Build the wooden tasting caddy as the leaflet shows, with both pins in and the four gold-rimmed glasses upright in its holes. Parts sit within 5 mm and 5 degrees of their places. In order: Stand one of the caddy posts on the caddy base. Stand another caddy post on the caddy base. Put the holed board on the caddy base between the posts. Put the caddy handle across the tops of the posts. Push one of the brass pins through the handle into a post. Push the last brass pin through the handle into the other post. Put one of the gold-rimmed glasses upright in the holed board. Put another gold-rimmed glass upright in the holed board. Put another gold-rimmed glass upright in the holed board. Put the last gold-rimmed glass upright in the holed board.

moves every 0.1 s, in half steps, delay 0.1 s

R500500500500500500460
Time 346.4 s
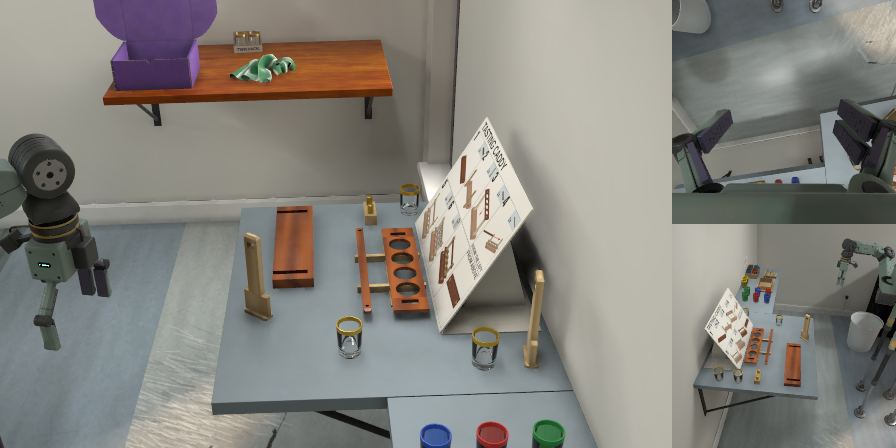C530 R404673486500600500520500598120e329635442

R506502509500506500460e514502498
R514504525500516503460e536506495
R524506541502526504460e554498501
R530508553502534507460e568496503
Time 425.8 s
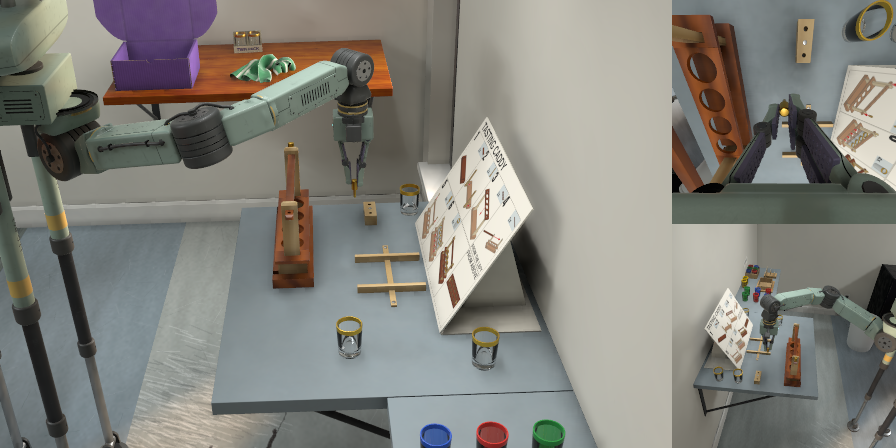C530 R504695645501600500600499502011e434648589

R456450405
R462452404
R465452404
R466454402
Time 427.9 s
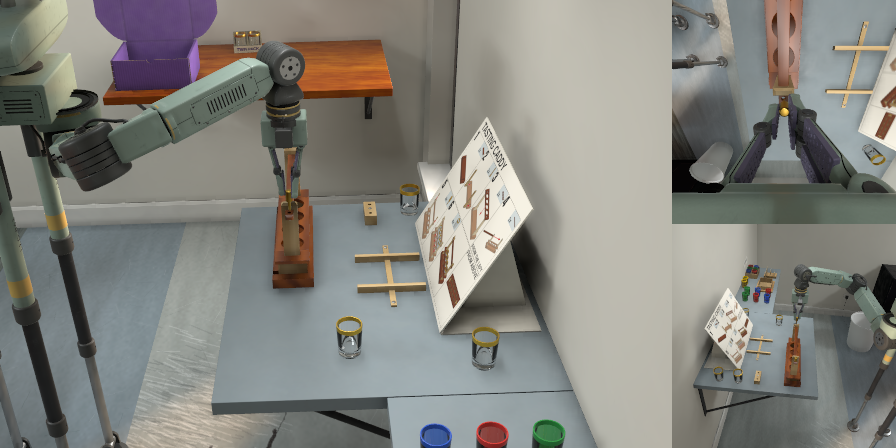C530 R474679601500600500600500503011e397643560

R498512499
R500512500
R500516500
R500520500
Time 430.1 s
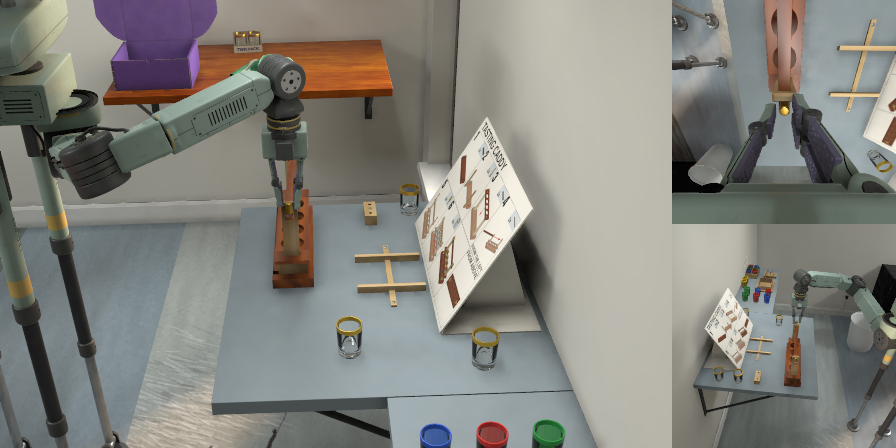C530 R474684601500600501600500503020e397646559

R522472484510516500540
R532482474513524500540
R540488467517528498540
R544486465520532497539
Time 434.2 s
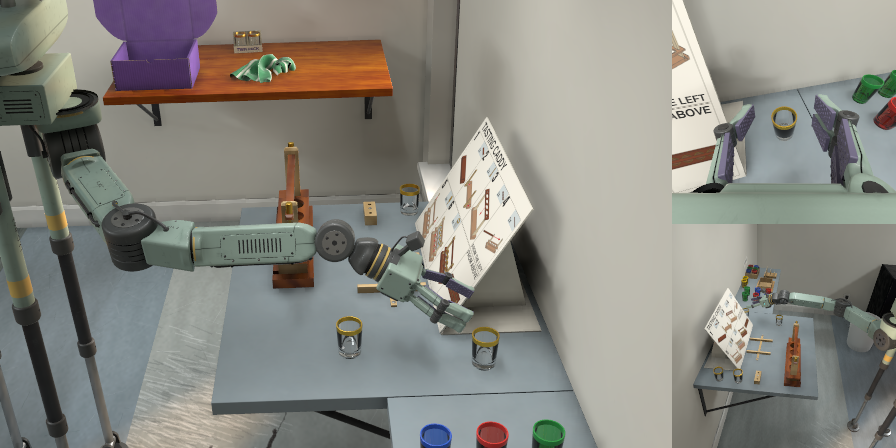C530 R551705537588542479477500403074e407682560

R526544495
R532552494
R526544495500500500493
R519534494
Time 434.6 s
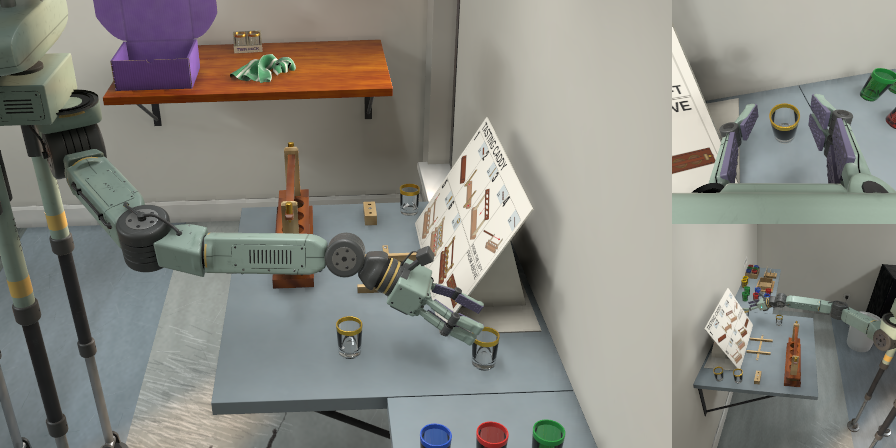C530 R557714536588542480477501403063e413686565

R518528496
R511518496
hold
R498500499
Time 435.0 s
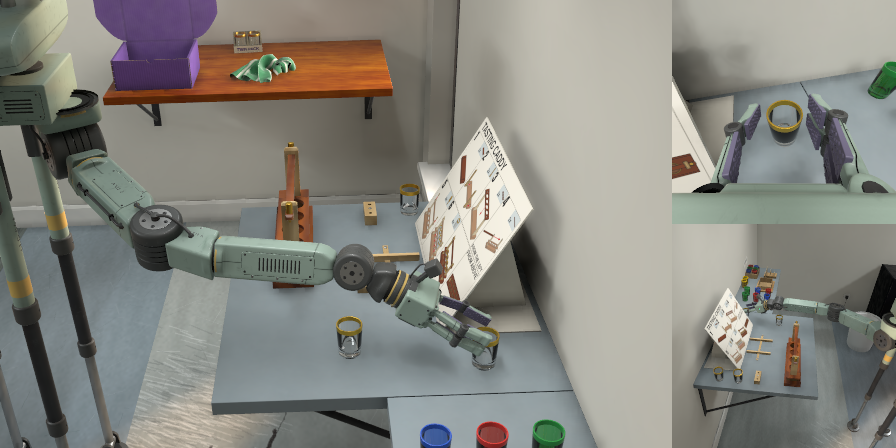C530 R559718535589542480477501403060e417687567

R500498500500500500481
R500500500
hold
hold
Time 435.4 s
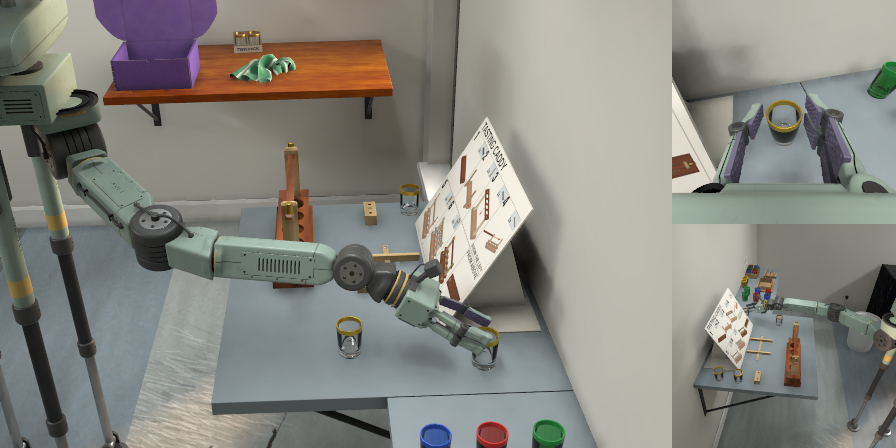C530 R559718535589542480477501403045e417687567

hold
hold
R500496500500500500495
R500478500
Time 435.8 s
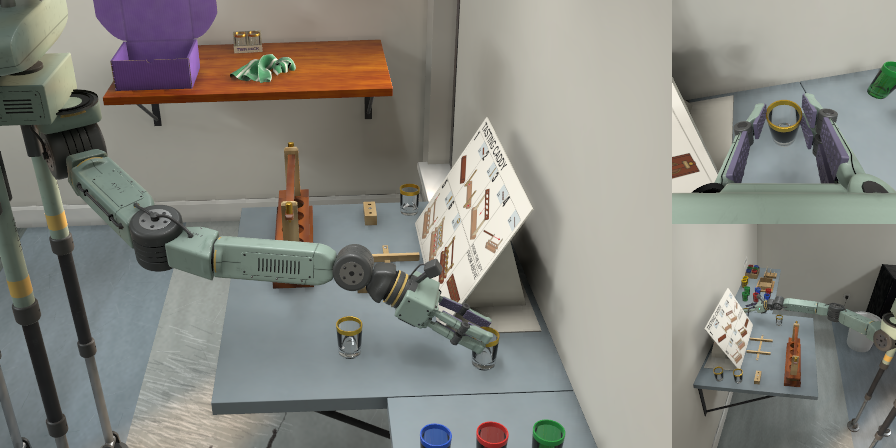C530 R559718535589542480477501403044e417687567

R500456500
R500438500
R500438500
R500456500
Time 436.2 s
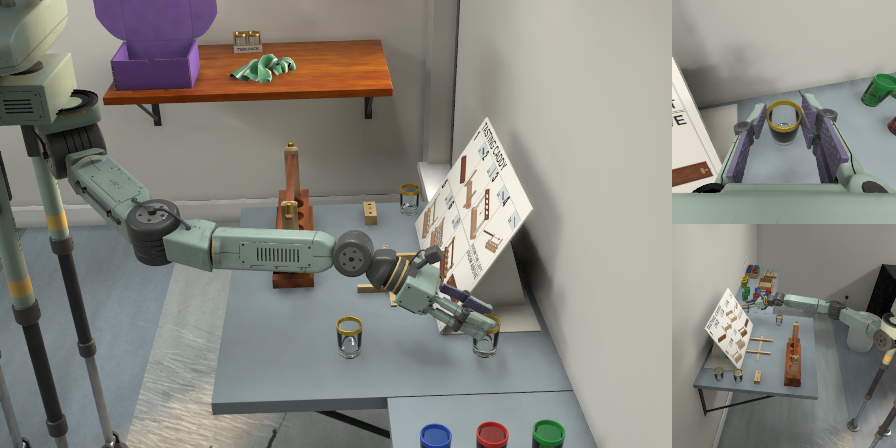C530 R559707535588542479477501403044e416682566

hold
hold
hold
hold
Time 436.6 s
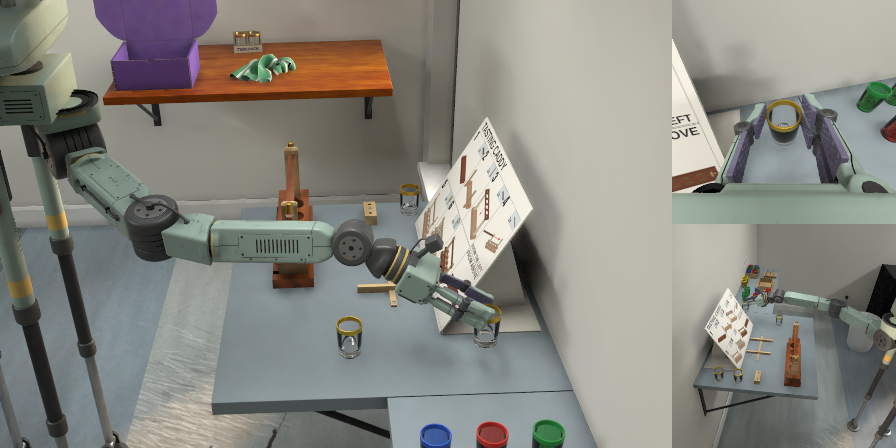C530 R559705535589542480477501403044e416681566

R481492508
R460484517
R435474524
R422470531
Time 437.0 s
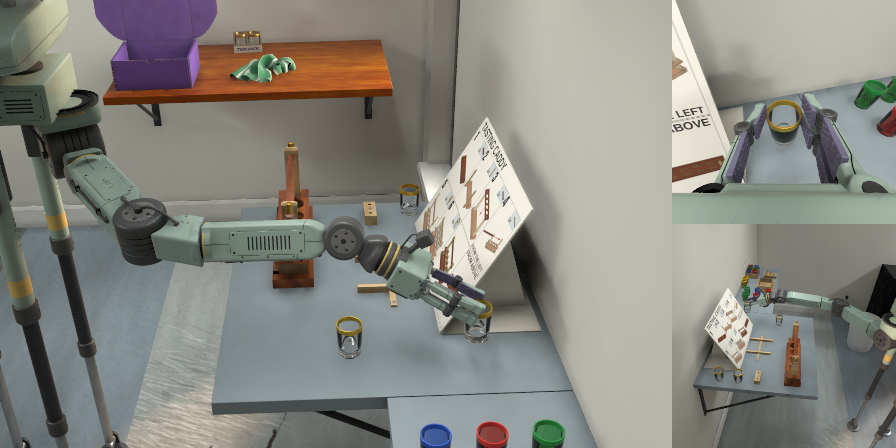C530 R552703538589542479477500403044e408681560

R414468535
R412468537
R414470535
R414468535e419492472
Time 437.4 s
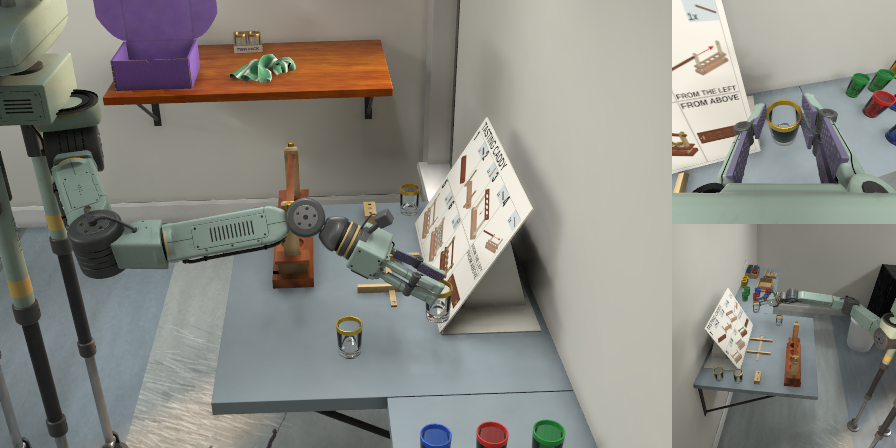C530 R534696546589541479477500403044e390682552

R416468535
R419470532
R435476526
R454484518
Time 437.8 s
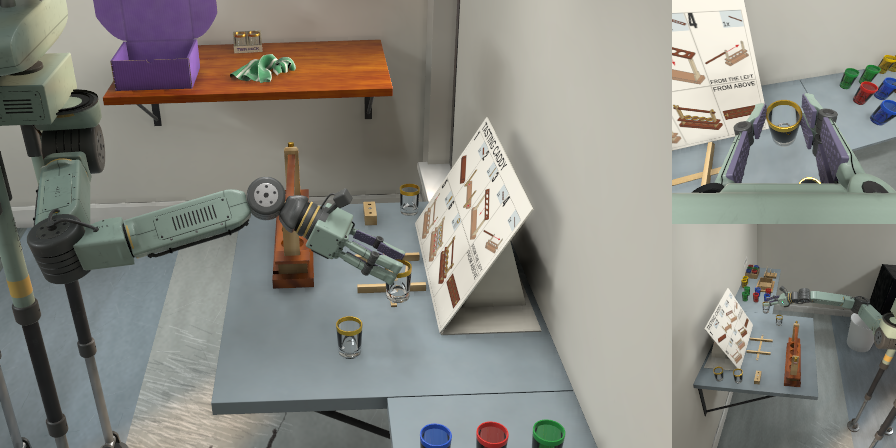C530 R518690552589541479477500403044e376681548

R476490512
R490496503
hold
hold
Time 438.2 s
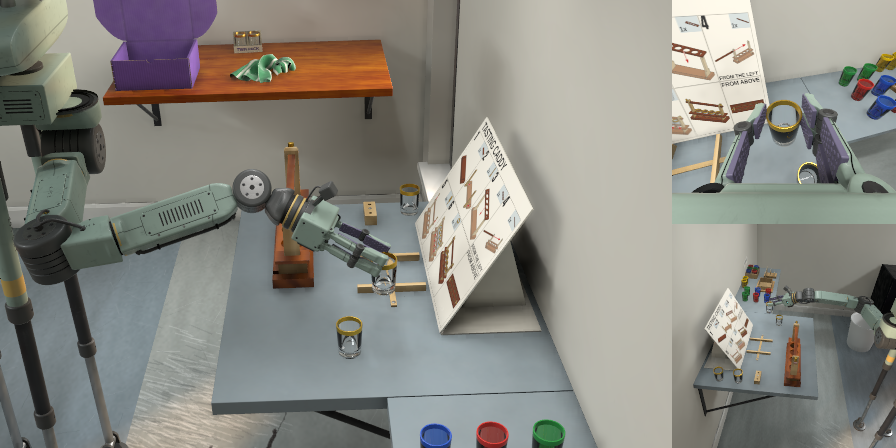C530 R515689554588542479477500403044e374681548

hold
B493502500
B481505500
B467509500
B455512500
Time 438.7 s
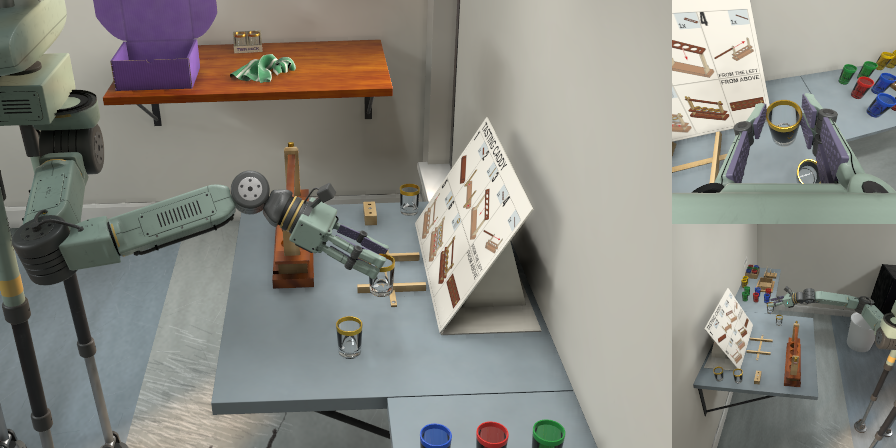C530 R511690555588542479477500403044e367681549

B445515500
B439516500
B437517500
B438517500
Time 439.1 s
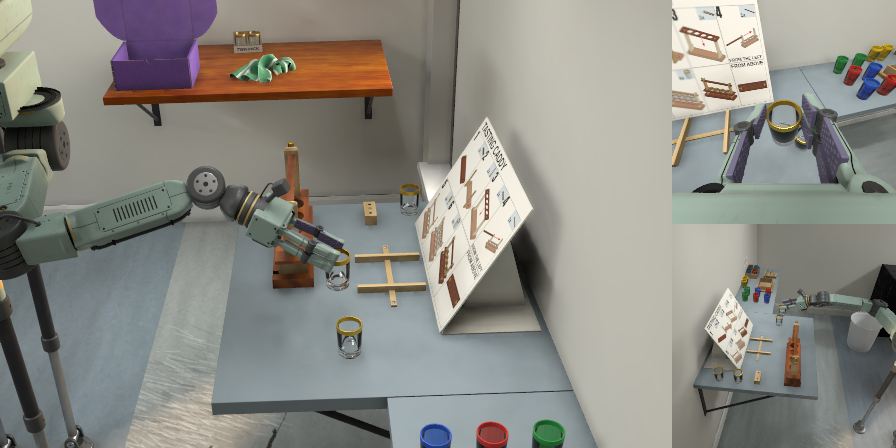C530 R488689560589542479477500403044e343681555

B442516500
B450513500
B458511500
B471508500
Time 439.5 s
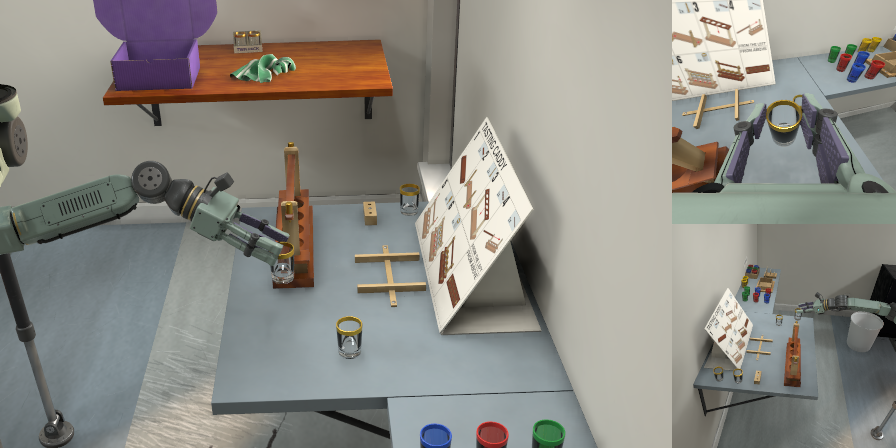C530 R464689566589542479477500403044e321681560

B484504500
hold
hold
hold
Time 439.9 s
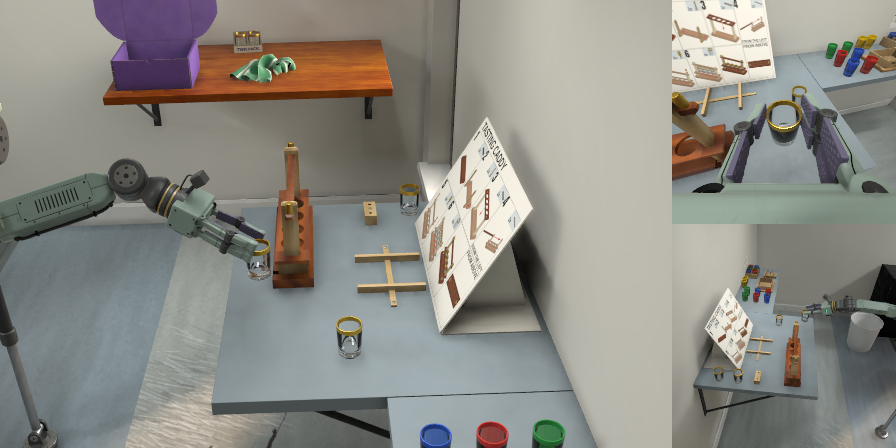C530 R458689567589542479477500403044e317681561

hold
hold
hold
R499500504
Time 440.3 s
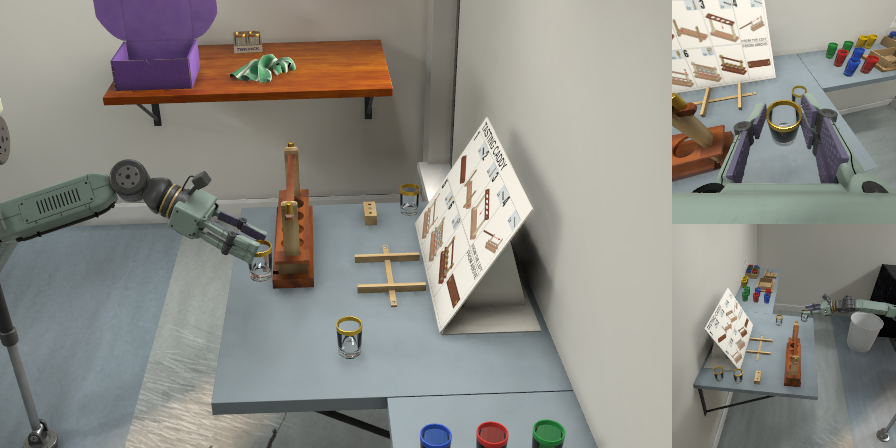C530 R459689567588542479477500403044e318681561

R492498524498506496500
R486498549499514492500
R480496577498522486500
R478494589496526485500e541548516
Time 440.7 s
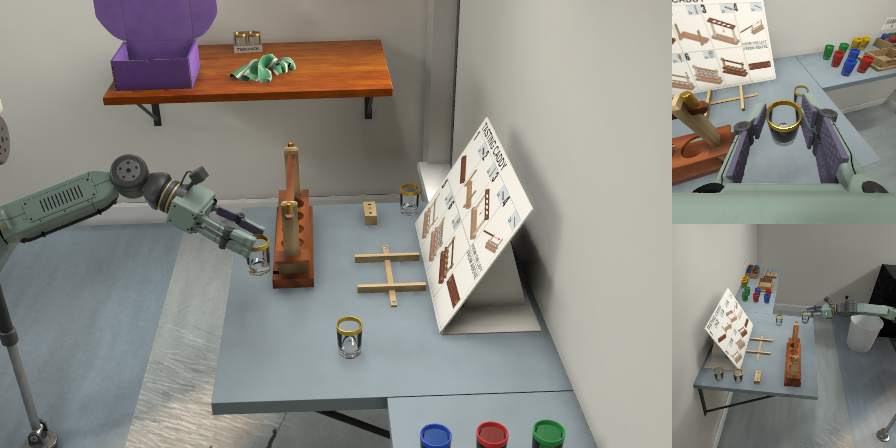C530 R456689576588537471469501405044e319687562

R481492578496522485500e539536514
R485492564498516489500e538518513
R490492550499514492500e534484505
R491492548498512493500e532410497
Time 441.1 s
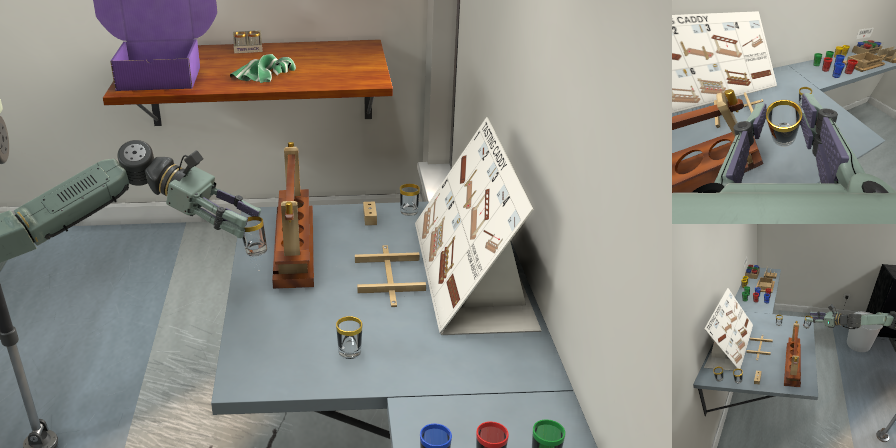C530 R453687589587529459457502410044e327690565

R493496552496512492500e541340498
R492498554496516492500e558322519
R494500558496518492500e574360538
R497504560497518490500e584412551
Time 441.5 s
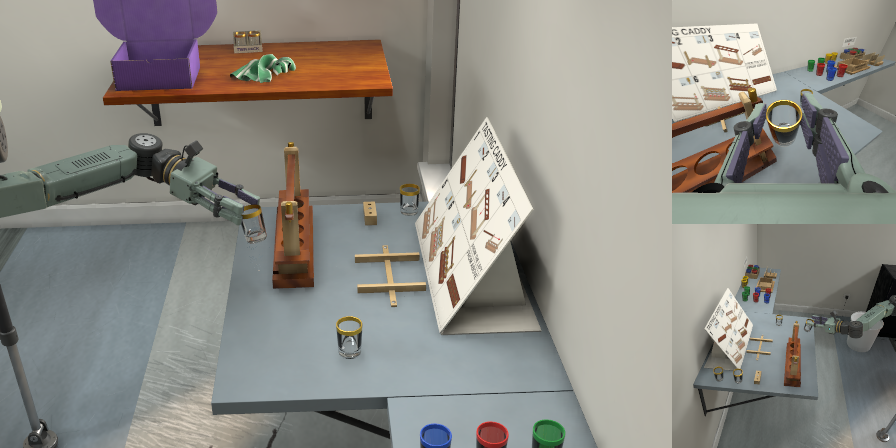C530 R451687601583522449448502415044e338660567

R506520572494524488500e616438575
R513538582491528486500e641470598
R520548580491528486500e638502606
R519550564492524487500e611516598
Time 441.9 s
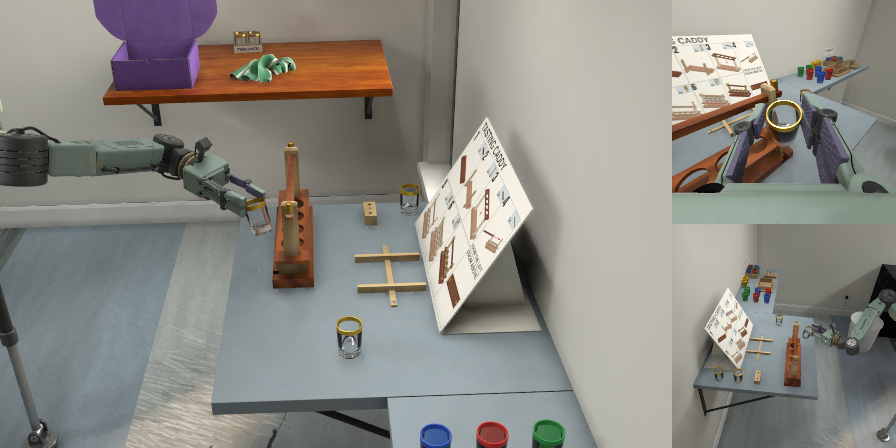C530 R454693616575511435434504425044e363653585

R516542549493520490500e586510589
R512532537495514494500e559502572
R507518520497508498500e532494544
R503508510e513488522
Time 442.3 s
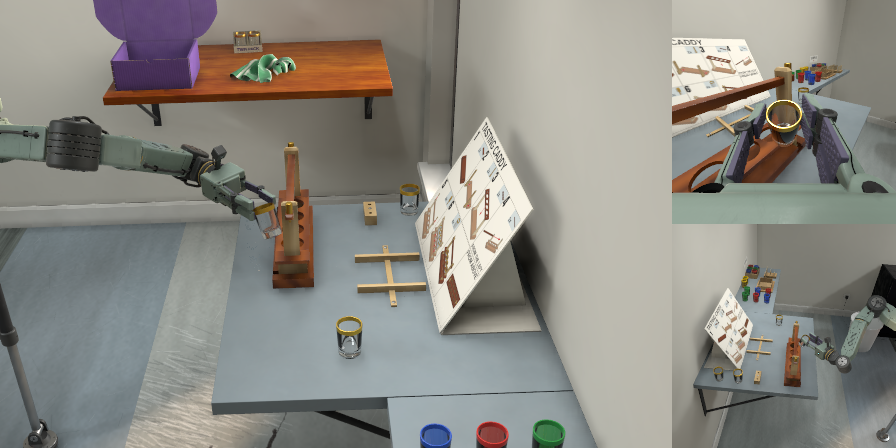C530 R457700624568504427427505432044e377654600

Re505486514
hold
Re501490506
hold
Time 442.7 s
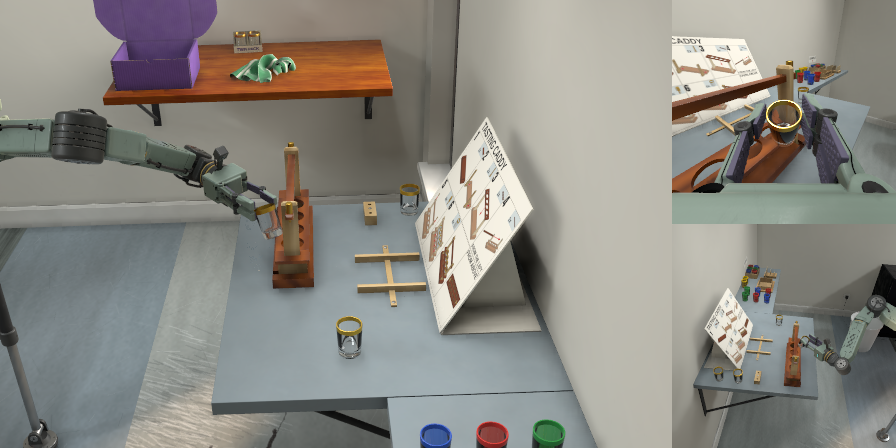C530 R457700624568504426426505433044e377652601

hold
R503500500
R515500496e505488514
R529500494500500503500e506476522
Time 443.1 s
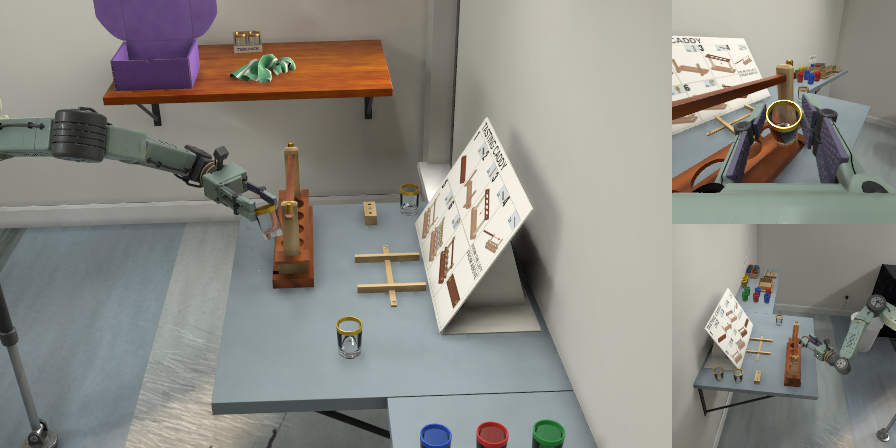C530 R458700624568504426426505433044e378650602

R539498492502500507500e504478518
R541498488504502511500e501490508
R540498490508502513500
R535500494509500514500
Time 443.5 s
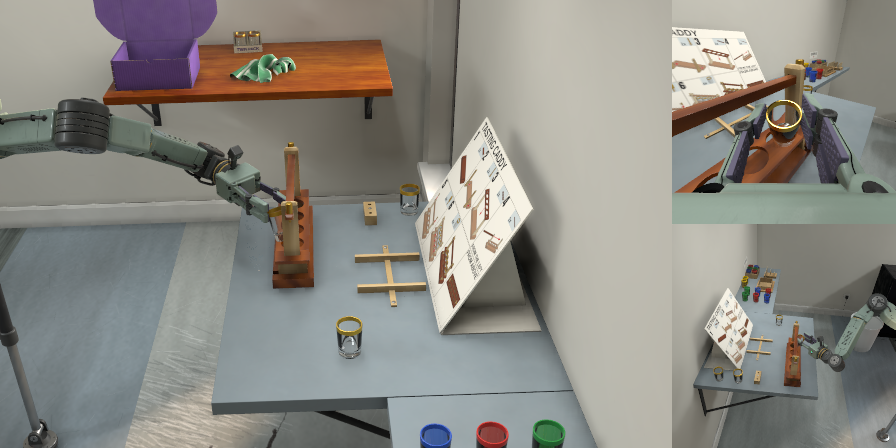C530 R466700622566511426425501434044e378648605

R522506497511498516500
R512512494512498517500
R508518493514500515500
R507520490513500512500
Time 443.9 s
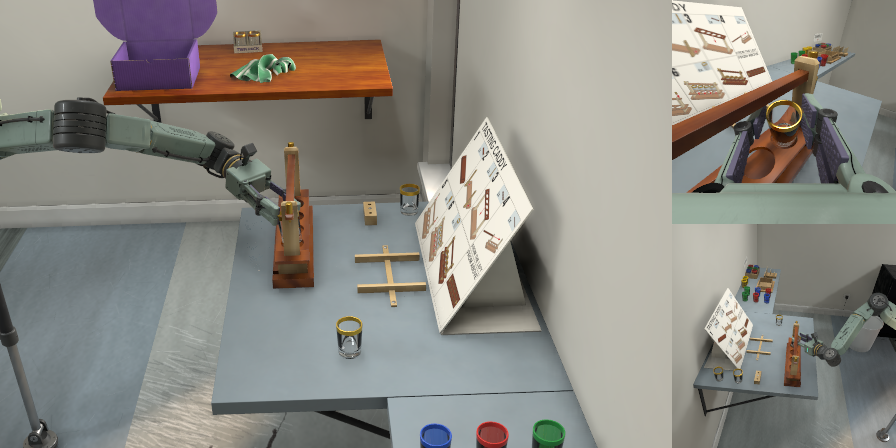C530 R469702620564525428425499433044e377648603

R507520490513500510500
R507520490514500508500
R506522492512500507500
R504524495511500506500
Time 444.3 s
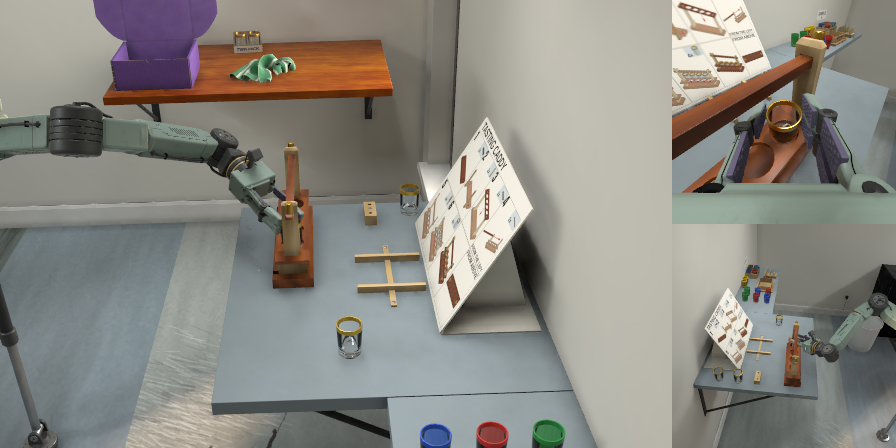C530 R471707619562535430425501433044e376649601

R502522497508500506500
R501520498506500505500
R500516497
R501512498503500502500
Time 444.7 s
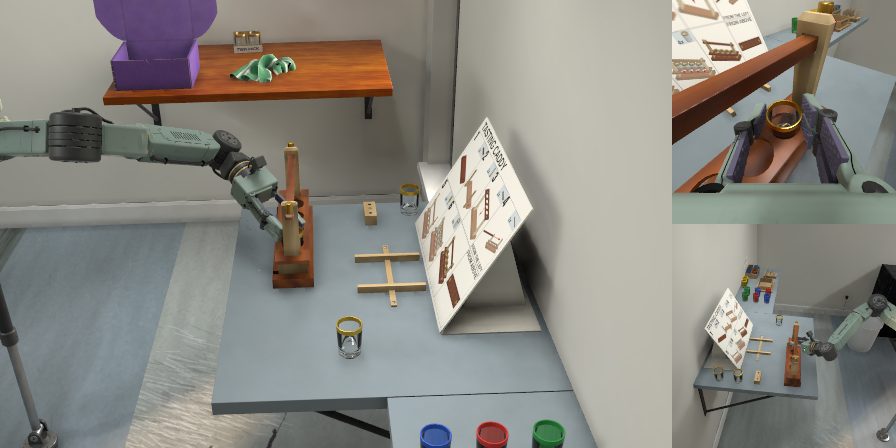C530 R471711618561540432425501433044e376651600

R501506498
R500502500
hold
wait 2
R500500500499500502510
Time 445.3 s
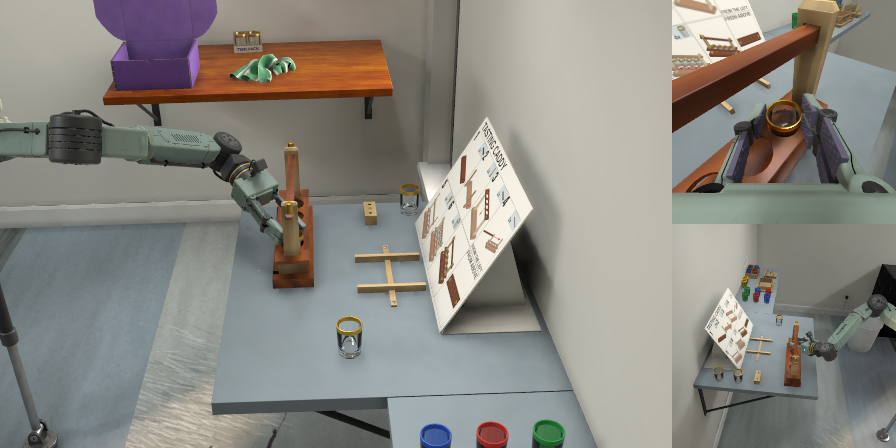C530 R471712618561542432425501434044e376652599

R500500500499500502509
hold
hold
hold
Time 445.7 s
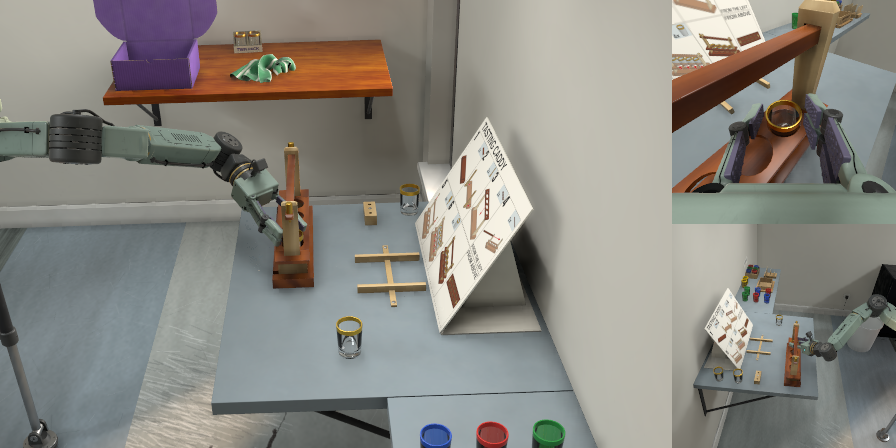C530 R471712618561542432425500434054e376652600

hold
R484490518
R469478532
R457470530500498500500
R454470508502496501521e474464481
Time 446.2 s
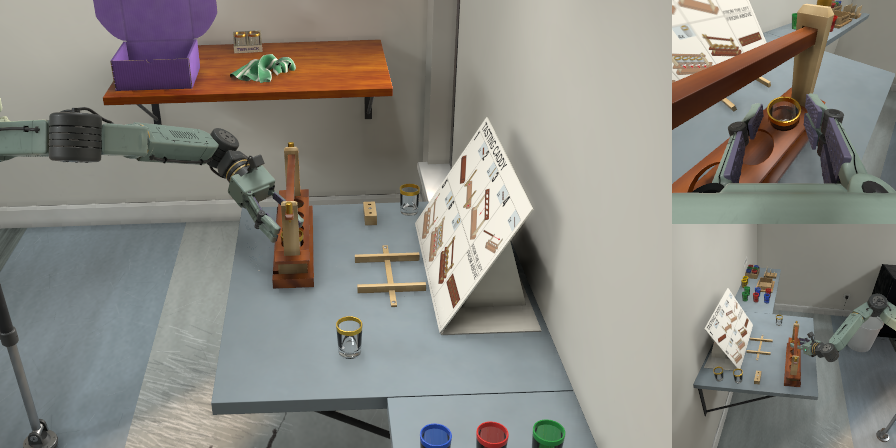C530 R467709622561542432426501433054e375649600

R453470470502492501500e450456457
R452472437502486501500e424472425
R453472410503484502500e398488403
R462472404505482504500e387506401
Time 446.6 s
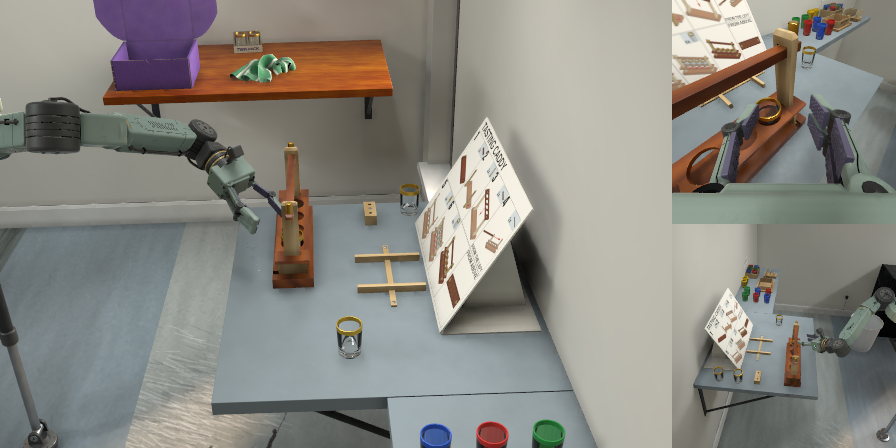C530 R457703615565543438431501428072e361643586

R481476398502476504500e383516410
R502484397502472504500
R530494400504470505500
R552500407504472505500
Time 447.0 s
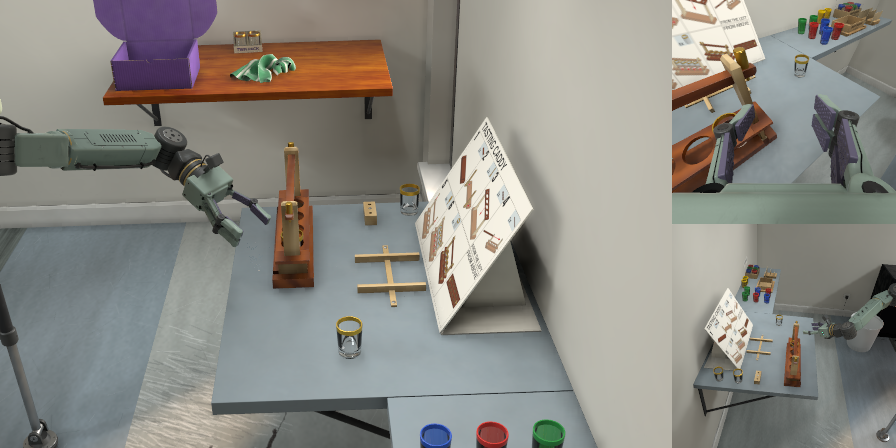C530 R455699594574546451444501417075e339645571

R563508412502474504500e474512485
R569512412502478504500e494510495
R570512417502480504500e513510502
R574512418500482503500e527512508
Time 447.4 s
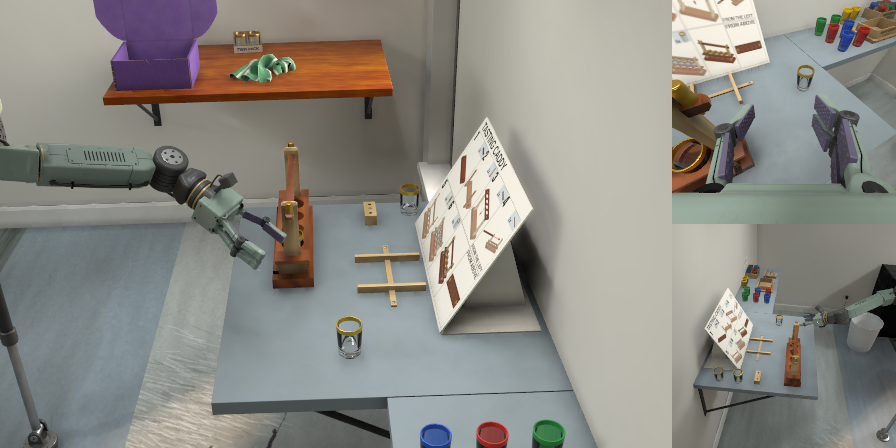C530 R468700576579550464459500409075e337648570

R573514420502484501500e539510514
R571516418502486504500
R566512425500486503500
R564508431499486502500
